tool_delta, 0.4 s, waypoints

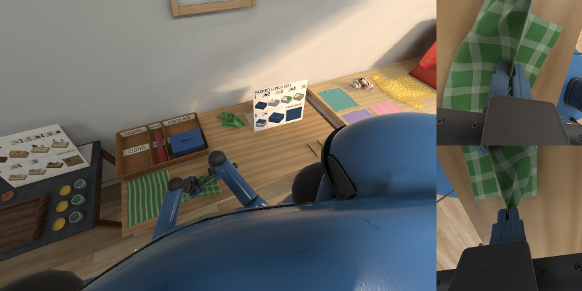R -6 787 277, 0 100 0, -27 0 96, 2. L -90 852 240, 45 87 22, 46 -1 -89, 8. Base. Camera 1656, 0 85 52, 100 0 0

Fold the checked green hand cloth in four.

R500500500500500500501 L481501501502486497501 B500500500
